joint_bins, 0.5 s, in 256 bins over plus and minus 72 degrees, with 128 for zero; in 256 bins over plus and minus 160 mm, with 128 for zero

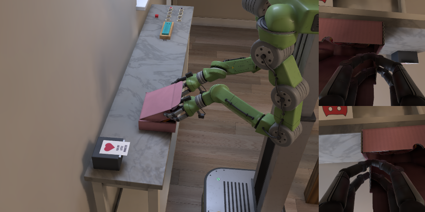R joints -36 -37 17 120 125 67 120, 432 -97 88, 82 -2 -56, 5 100 3, 0, tips 18 -5 144, 18 5 144, -18 3 144, -18 -10 147. L joints -36 -36 16 120 127 64 118, 437 83 92, 84 -2 -55, 1 100 -2, 0, tips 20 1 143, 18 -8 145, -18 3 141, -18 15 148. Torso joints 771. Base. Camera 353 1304 1154, 8 -77 -64, -99 -10 0

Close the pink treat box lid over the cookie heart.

127 126 128 130 127 128 128 216 128 66 140 128 198 147 128 197 146 128 57 146 128 128 128 128 128 128 128 0 128 128 128 128 128 128 128 128 128 128 128 128 128 128 128 128
